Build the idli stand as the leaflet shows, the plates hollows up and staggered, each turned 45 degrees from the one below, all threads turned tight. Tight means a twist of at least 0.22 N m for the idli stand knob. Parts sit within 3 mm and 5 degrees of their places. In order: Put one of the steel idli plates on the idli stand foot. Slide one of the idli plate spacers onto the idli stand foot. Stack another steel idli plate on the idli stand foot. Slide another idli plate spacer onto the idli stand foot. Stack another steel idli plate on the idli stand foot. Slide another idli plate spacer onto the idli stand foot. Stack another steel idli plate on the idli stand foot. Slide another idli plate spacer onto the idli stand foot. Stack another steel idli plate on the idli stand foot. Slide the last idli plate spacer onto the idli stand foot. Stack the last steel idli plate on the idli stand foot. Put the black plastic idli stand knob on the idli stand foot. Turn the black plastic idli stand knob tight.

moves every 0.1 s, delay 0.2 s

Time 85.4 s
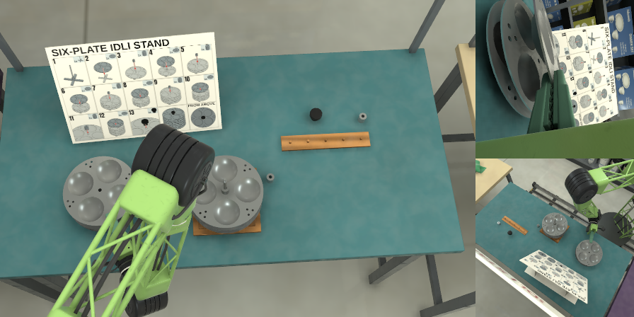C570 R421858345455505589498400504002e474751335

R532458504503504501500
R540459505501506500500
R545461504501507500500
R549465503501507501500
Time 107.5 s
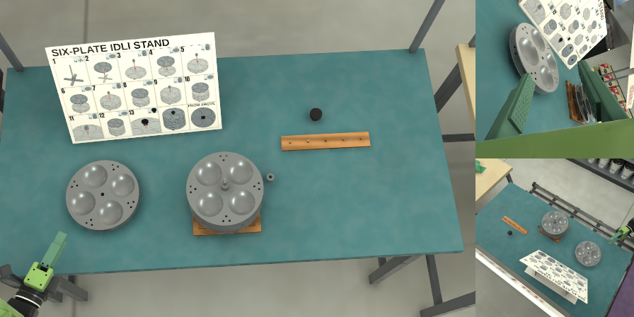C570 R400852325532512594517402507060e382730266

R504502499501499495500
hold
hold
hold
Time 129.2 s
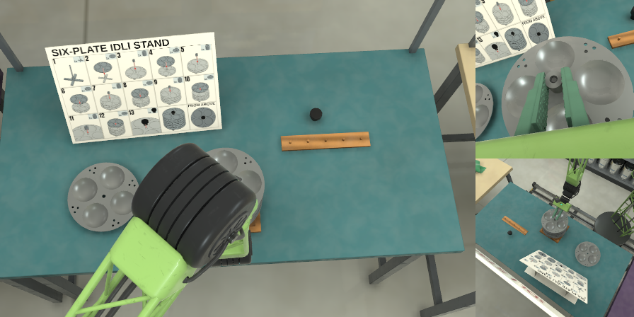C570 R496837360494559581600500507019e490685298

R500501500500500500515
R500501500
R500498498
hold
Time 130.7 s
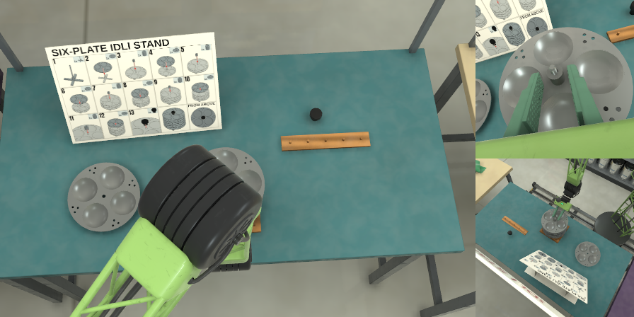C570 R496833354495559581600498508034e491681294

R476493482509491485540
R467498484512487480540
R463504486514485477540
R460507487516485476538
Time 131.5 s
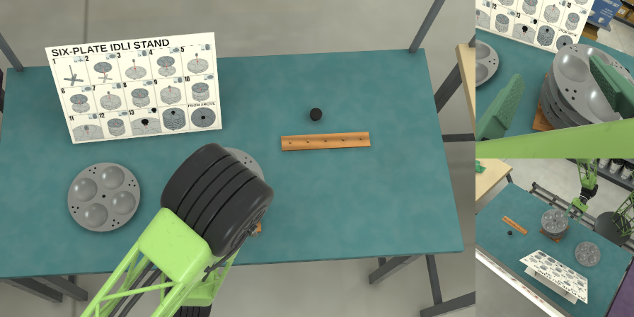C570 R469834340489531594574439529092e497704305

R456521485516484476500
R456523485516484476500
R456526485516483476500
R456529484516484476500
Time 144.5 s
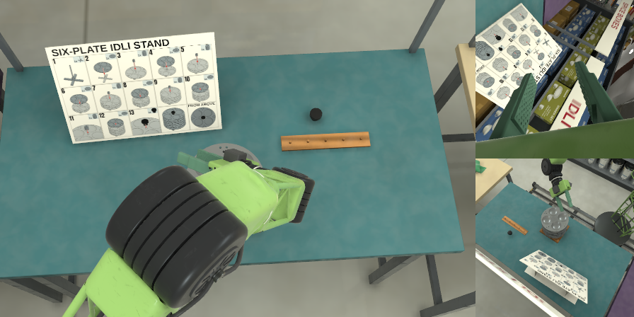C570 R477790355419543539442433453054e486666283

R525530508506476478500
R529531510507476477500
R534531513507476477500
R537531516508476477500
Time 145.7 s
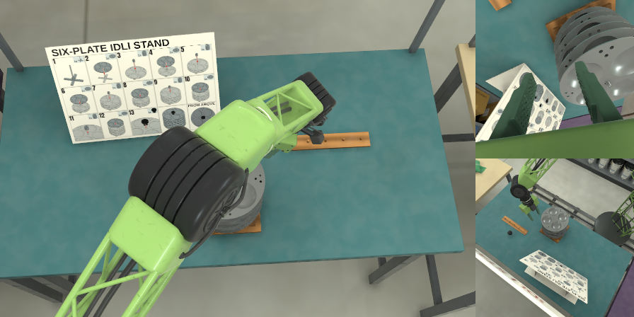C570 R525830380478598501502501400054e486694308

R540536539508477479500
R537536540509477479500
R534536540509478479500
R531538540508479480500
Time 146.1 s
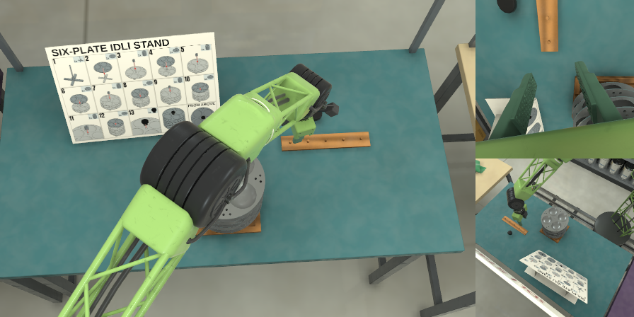C570 R543844397507599510538507408054e487709316

R525537536507481482500
R520531530507483485500
R513522521505488489500
R507515513503493493500
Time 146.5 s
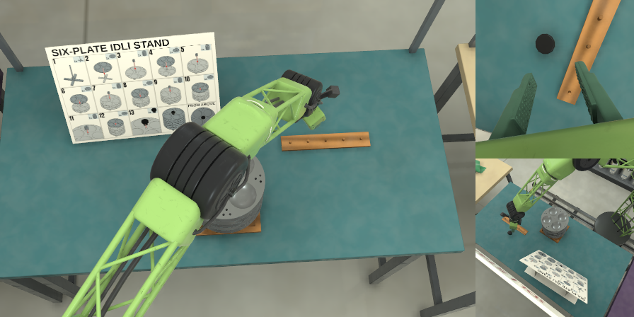C570 R554859413526593525565502424054e488726323

R503507506
R501502501
hold
hold
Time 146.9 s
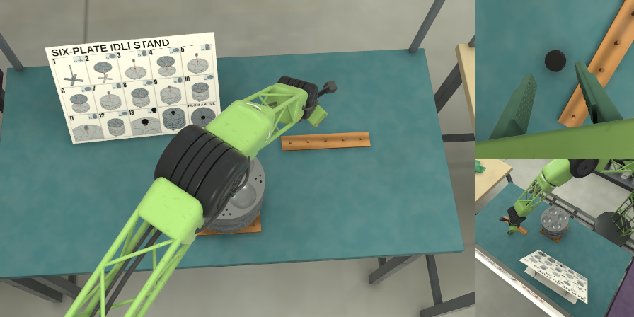C570 R556863416530591529569500428054e488730325

hold
hold
R501500500
R501500499
hold
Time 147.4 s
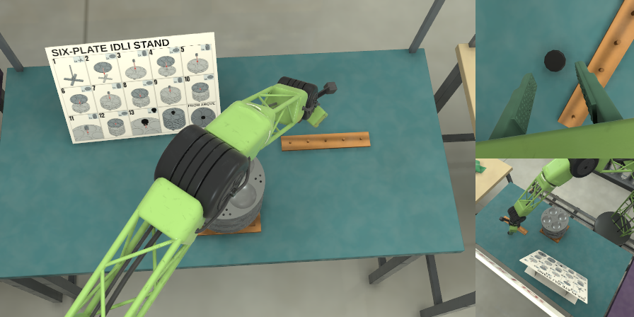C570 R556863416530591529569500428054e488730325

hold
hold
R502506502
R504511504
R506519506
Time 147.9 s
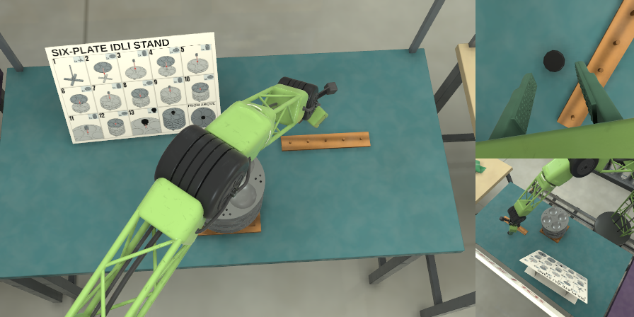C570 R556863416530591529569500428054e488731325

R507522507501499499500
R507522507
R506519506
R505513505
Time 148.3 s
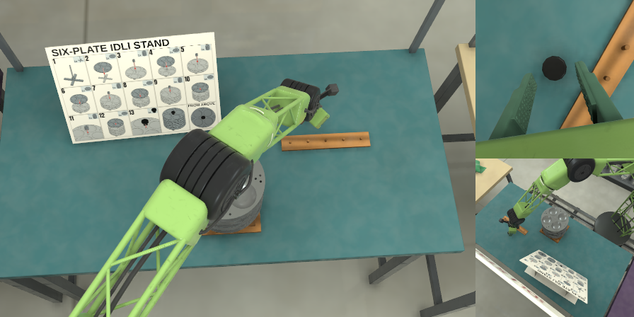C570 R559871418531590530570500428054e490741326

R503509503
R501504502
hold
R500500500
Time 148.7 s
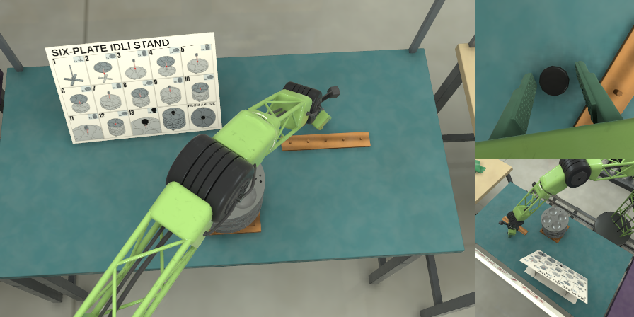C570 R561877420531590530570500428054e491747327

R500501499500500500470
R500500500
hold
hold
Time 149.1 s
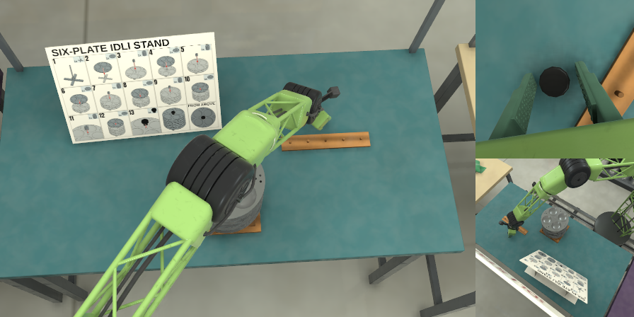C570 R561877420531590530570500428050e491747327

hold
hold
hold
hold
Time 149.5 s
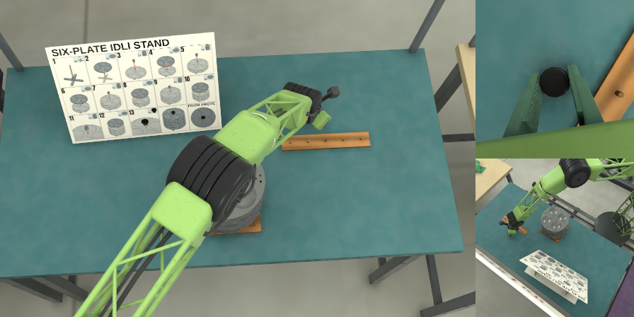C570 R561877420531590530570500428034e491747327

R500497499
R498492498
R496484496
R493477493
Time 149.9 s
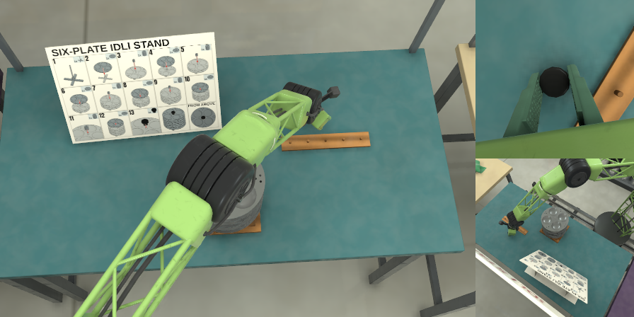C570 R560875420531590530570500428034e491745327

R488469489500501500500
R484463484499503500500
R480458479499505501500
R476456475499506501500
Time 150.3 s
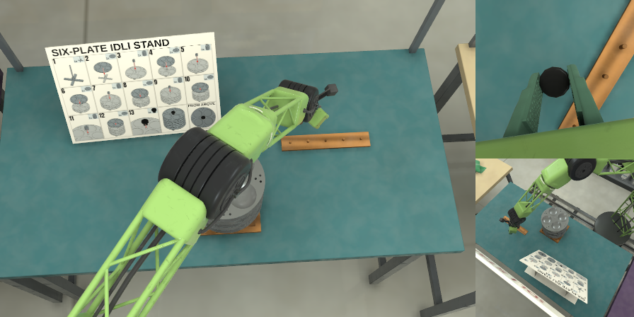C570 R555863415532590530569500427034e487729324

R472456471499507500500
R469457467499509500500
R466460465500510501500
R464463463499511501500
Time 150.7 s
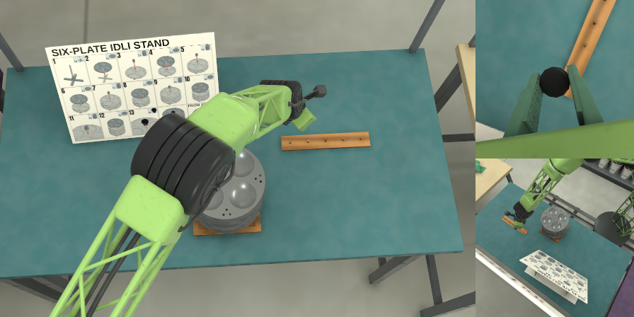C570 R544844403535590526560500420034e479704319

R462467460499512500500
R461471459499512500500
R459474458499512501500
R458479456499512501500
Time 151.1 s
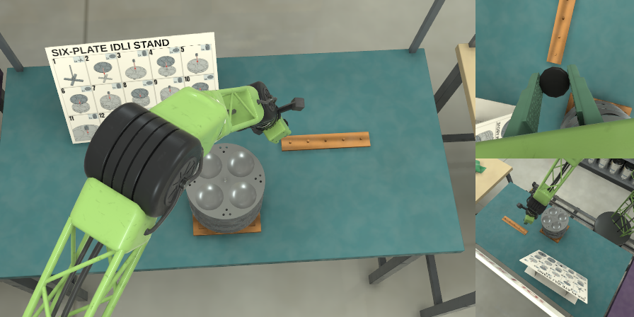C570 R528829387538590521546501411034e468682311

R457486455499513500500
R458492455499513500500
R461499459499512500500
R466504464499510500500
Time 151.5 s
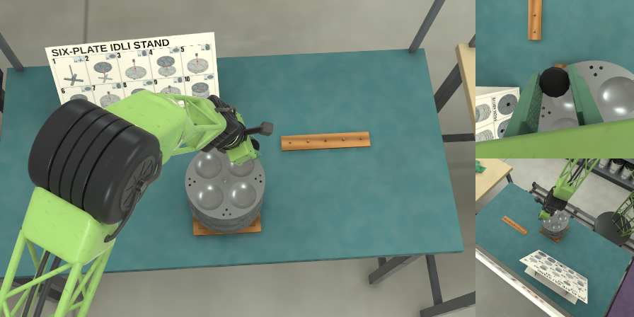C570 R510822368541590513530501404034e456667305

R476506475499508500500
R485506485499505501500
R493504493
R498502497500501500500
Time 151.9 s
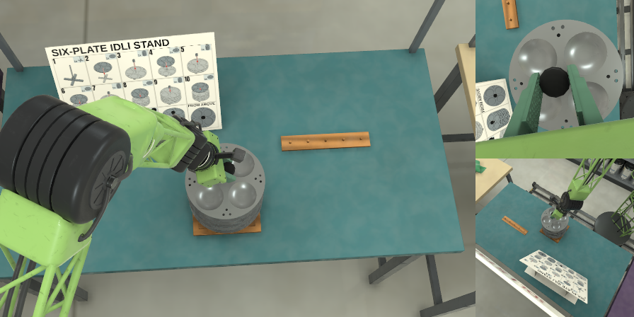C570 R499824356542590508518500402034e451663304

hold
hold
hold
hold
R500503500
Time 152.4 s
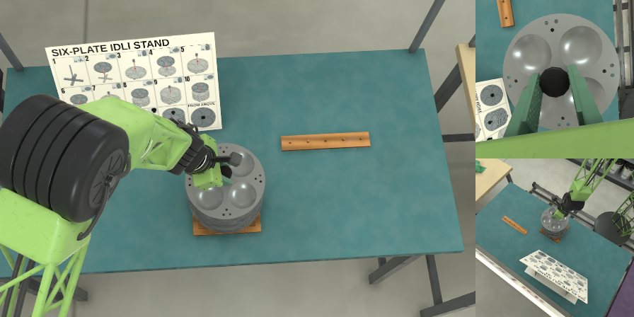C570 R499824355542590508517500402034e451663304

R500506500
R500509500
R500510500
R501509501
R500508501
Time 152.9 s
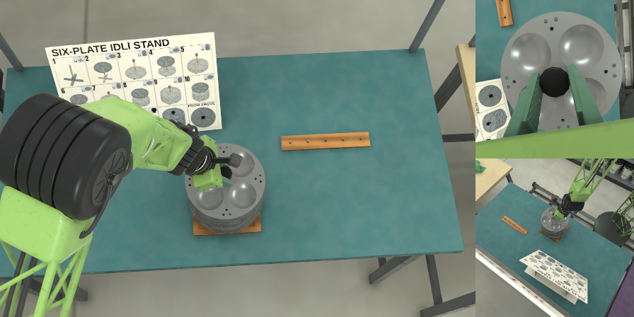C570 R499827355542590508518500402034e451666306

R500506500
R500504500
hold
hold
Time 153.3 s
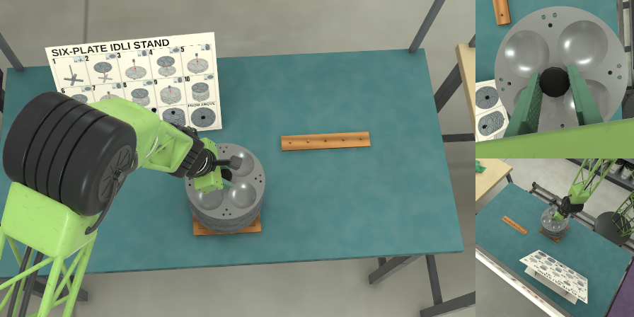C570 R499830355542590508517500402034e452668308

R500501500500500500520
hold
hold
hold
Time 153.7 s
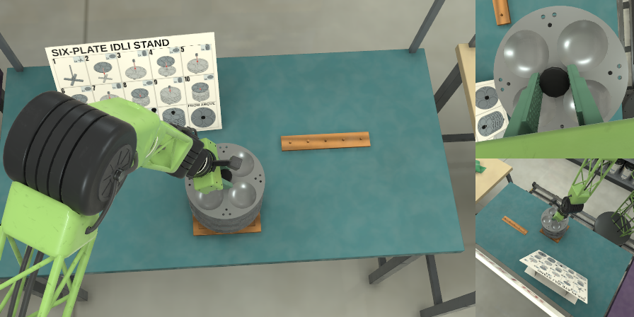C570 R499830355542590508517500402040e452668308

hold
hold
R500500501499497502500
R499500500499493505500
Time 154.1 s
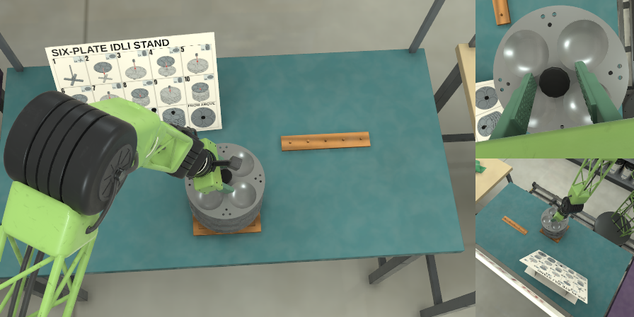C570 R499831355542590508517500402054e452668308

R498500499498491507500
R498500500498491507500
R499501501498491506500
R499501500498492505500
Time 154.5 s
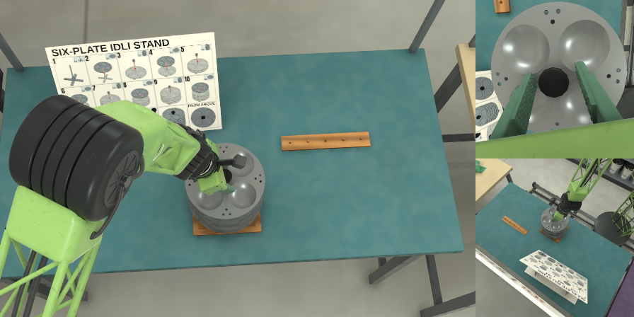C570 R498831356533594510529499404054e455667305

R499500499498492505500
R498500500498492506500
R499500500498492506500
R499500500498492505500
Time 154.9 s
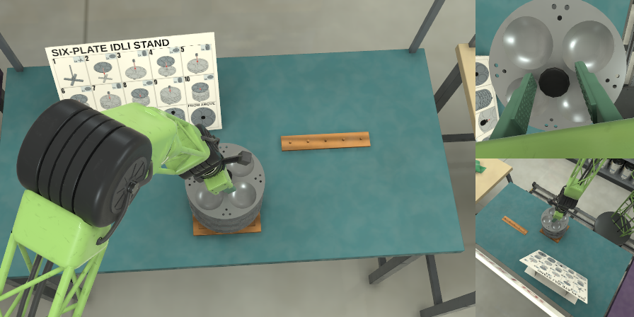C570 R497831355525596510541499409054e458666304

R499500499497491505500
R499501499496491506500
R499501500496491506500
R498500500497491506500
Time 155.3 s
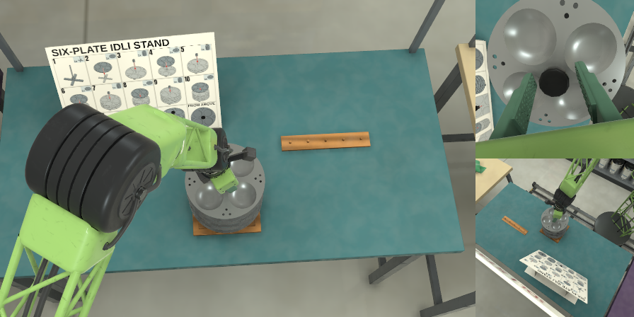C570 R497831355516598508552499414054e461667302

R498500499497490506500
R499500499496490506500
R499500500496490506500
R498500499496490506470
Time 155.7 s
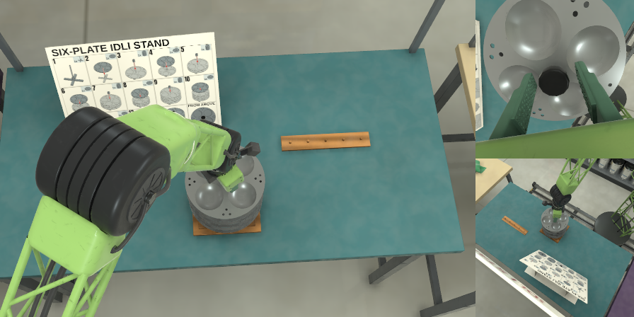C570 R497831355506600504564499423054e463668302

R499500499497493504500
hold
hold
hold
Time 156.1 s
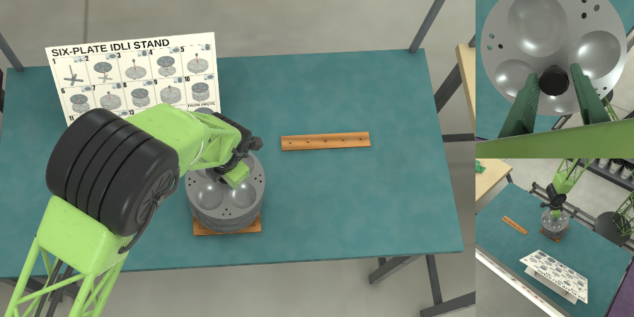C570 R496831355500600500571500430035e465669302

hold
R500500500500501500500
R500500500500512500500
R500500500500528500500
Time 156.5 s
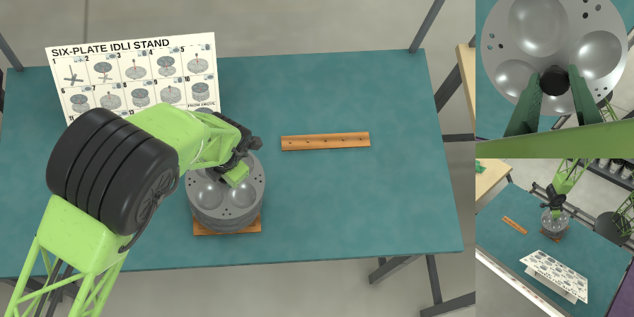C570 R496831355500600500571500429034e465669303

R500500500500537500500
R500500500500540500500
R500500500500541500500
R500500500500541500500
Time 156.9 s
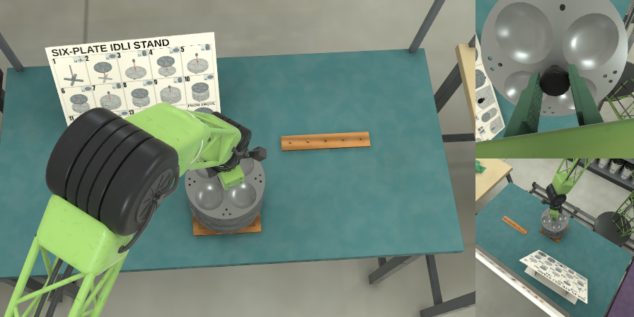C570 R496831355500600500528500404034e465669303

R500500500500541500500
R500500500500541500500
R500500500500541500500
R500500500500541500500
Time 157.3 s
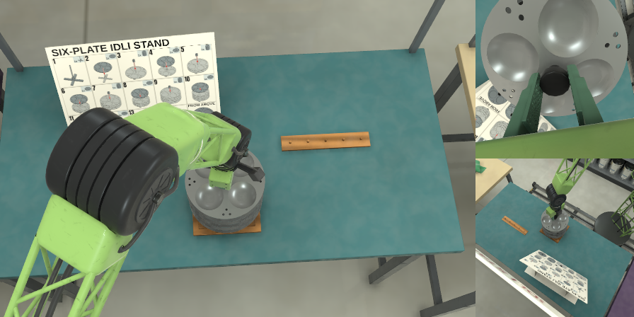C570 R496831355500600500467500405034e465669303

R500500500500541500500
R500500500501541500500
R500500500501541500500
R500500500500541500500
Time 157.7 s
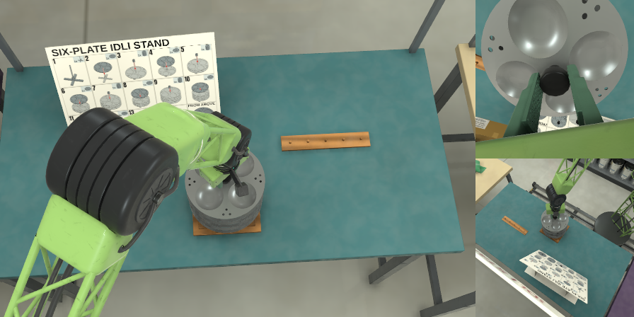C570 R496831355500600500419500442034e465669303

R500500500500541500500
R500500500500541500500
R500500500500541500500
R500500500500541500500
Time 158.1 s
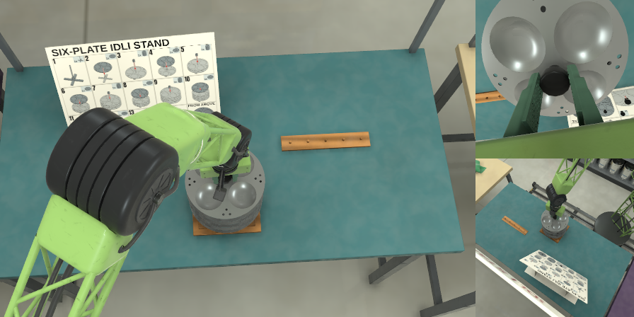C570 R496831355500600500400500500034e465669303

R501500500500541500500
R501500500500541500500
R501500500500542500500
R500500500500542499500
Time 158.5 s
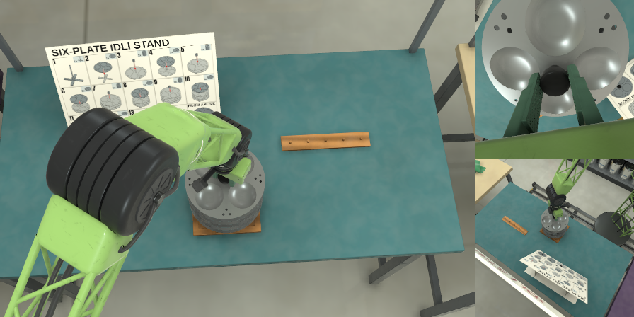C570 R496831355500600500419500558034e465670303

R501500500500541499500
R501500500500541500500
R501500500500541500500
R501500500500541500500
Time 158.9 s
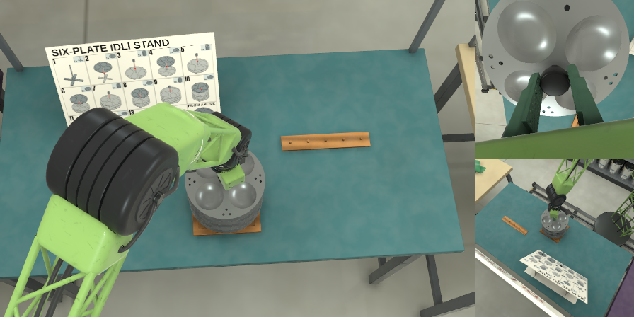C570 R496831355500600500468500595034e465670303

R501500500500541500500
R501500500500541500500
R500500500500541499500
R500500500500541499500
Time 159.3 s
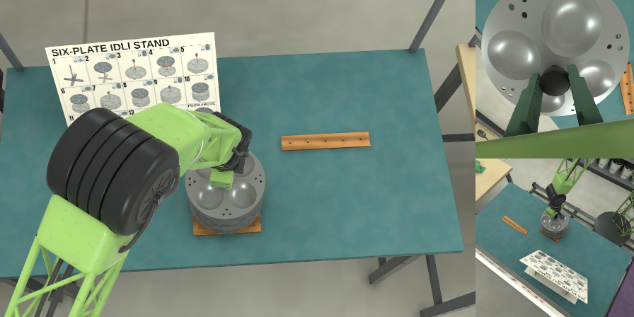C570 R496831355500600500529500596034e465670303

R501500500500541500500
R501500500500541500500
R501500500500541500500
R500500500500541500500
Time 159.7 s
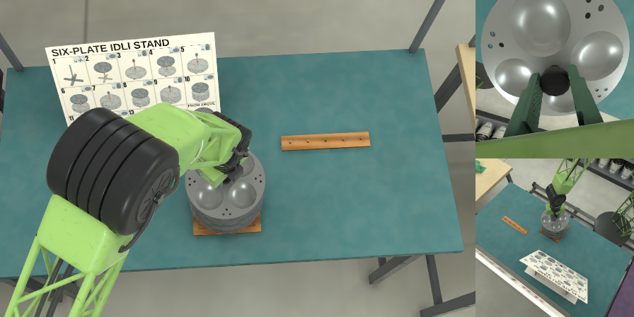C570 R496831355500600500579500561034e465670303

R500500499500541500500
R500500499500541500500
R500500499500539500500
R500500500500535500500
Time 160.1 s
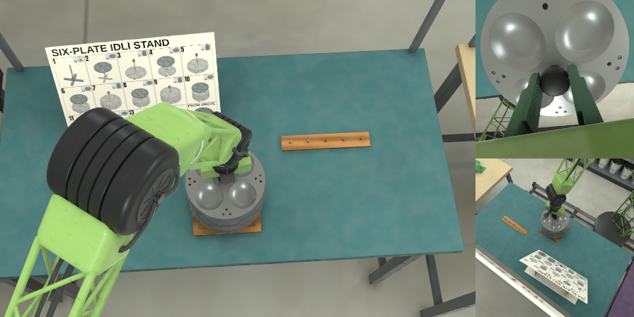C570 R496831355500600500600500503034e465670303

R500500500500522500500
hold
hold
hold
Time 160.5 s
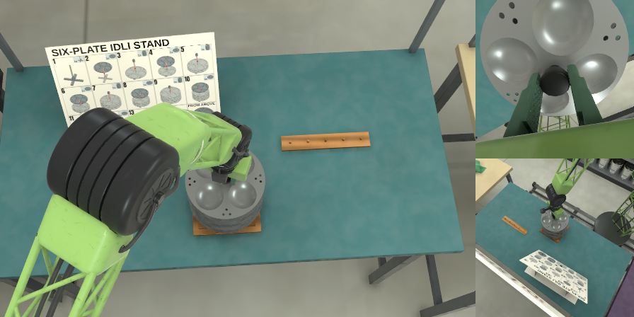C570 R496831355500600500595500470034e465670303

R500500499500500500514
hold
hold
hold
R500500501500492500500
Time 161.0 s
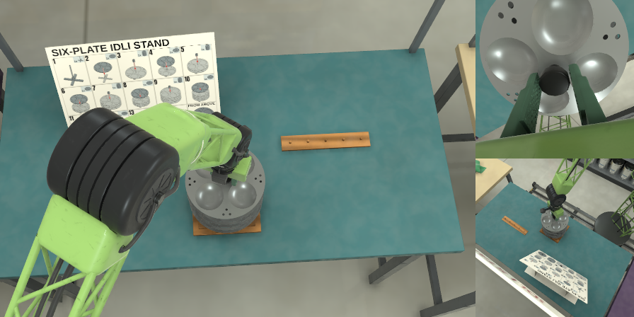C570 R496831355500600500595500470048e465670303

R500500500500477500500
R500500500500465500500
R500500500500460500500
R500500500500459500500
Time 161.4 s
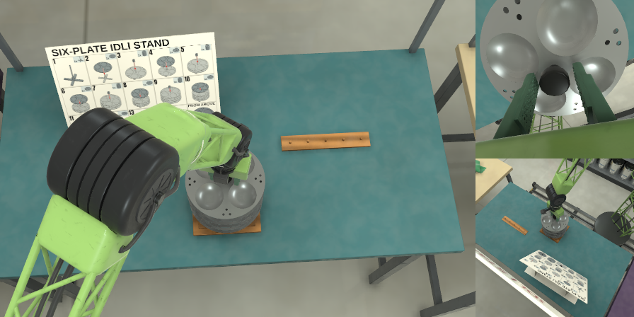C570 R496831355500600500600500492048e465670303

R500500500500459500500
R500500500500459500500
R500500500500459500500
R500500500500459500500
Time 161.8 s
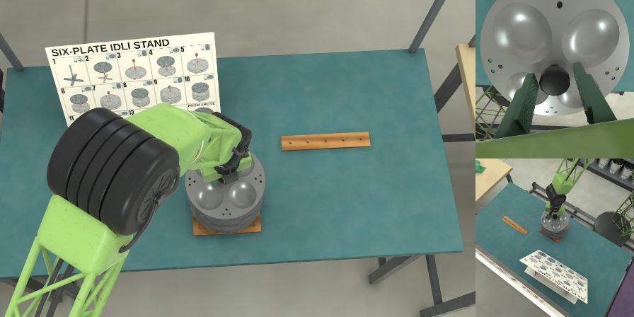C570 R496831355500600500586500552048e465670303

R500500500500459500500
R500500500500459500500
R500500500500459500500
R500500500500459500500
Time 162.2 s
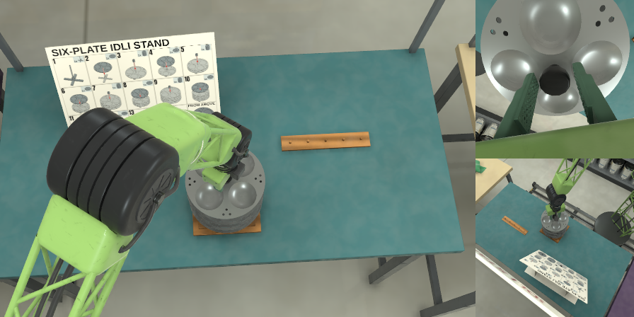C570 R496831355500600500540500592048e465670303

R500500500500459500500
R500500500500459500500
R500500500500459500500
R500500500500459500500
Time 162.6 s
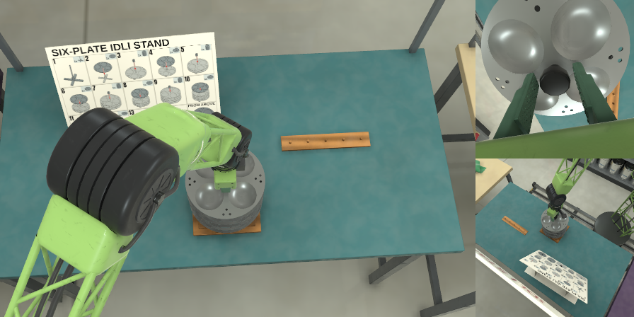C570 R496831355500600500479500598048e465669303

R500500500500459500500
R500500500500459500500
R500500500500459500500
R500500500500459500500
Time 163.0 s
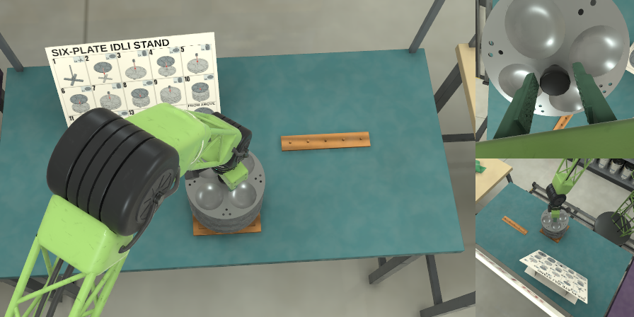C570 R496831355500600500426500567048e465669303

R500500500500459500500
R500500500500459500500
R500500500500459499500
R500500500500459499500
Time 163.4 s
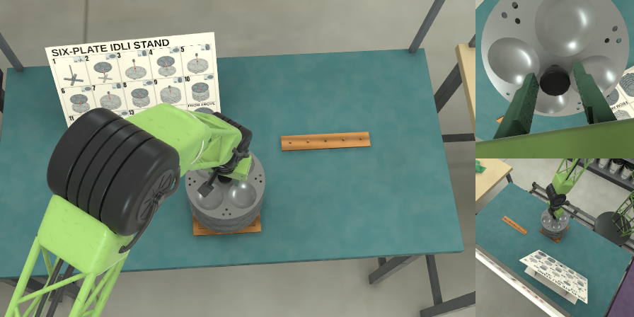C570 R496831355500600500401500511048e465670303

R500500500500459500500
R500500500500459500500
R500500500500459500500
R500499500499459500500
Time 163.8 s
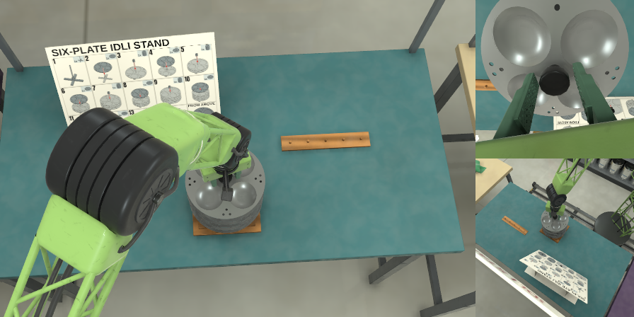C570 R496831355500600500413500451048e465669303

R500500500499459500500
R500500500500459500500
R500500500500459500500
R500500500500459500500
